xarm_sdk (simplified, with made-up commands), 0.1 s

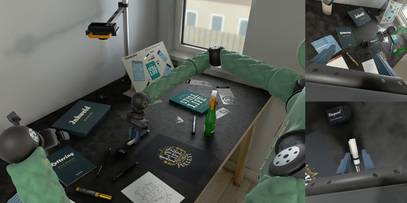R 788 -40 15, 5 24 -97, 98 -20 0, 32. L 773 468 344, 41 -67 -62, -68 -68 28, 110. Base. Camera 174 901 882, 41 -76 -50, -88 -48 1
right.set_servo_cartesian([788.3, -40.0, 15.1, -179.8, -14.0, 78.3])
right.set_gripper_position(251)
left.set_servo_cartesian([773.0, 467.8, 344.5, 155.7, -47.3, -26.7])
left.set_gripper_position(850)
base.move(0.0, 0.0, 0.0)

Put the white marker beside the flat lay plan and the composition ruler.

right.set_servo_cartesian([788.0, -41.1, 15.8, -179.8, -14.0, 78.3])
right.set_gripper_position(73)
left.set_servo_cartesian([772.9, 467.6, 344.7, 155.8, -47.2, -26.8])
